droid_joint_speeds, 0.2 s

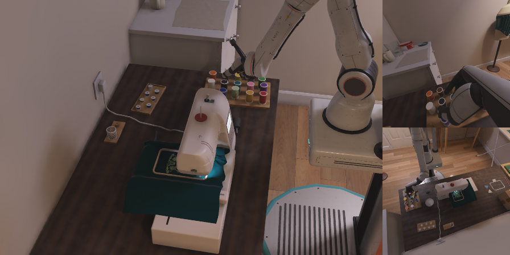R joints 13 17 139 95 -51 45, 503 -276 884, 63 -29 -72, -48 -87 -7, 22, tips 21 36 177, 22 97 178, 9 62 105, -14 57 94, -30 55 85. Torso joints 513. Base. Camera 372 1436 2060, 13 -75 -65, -99 -16 0

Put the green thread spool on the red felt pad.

[0.09, 0.03, -0.07, 0.87, -0.18, -0.34, 0.84, 0.000, 0.000, 0.000, 0.000, 0.000, 0.000, 0.000, 0.000, 0.000, 0.000, 0.000, 0.000, 0.000, 0.000, 0.000, 0.000, 0.000, 0.000, 0.00]
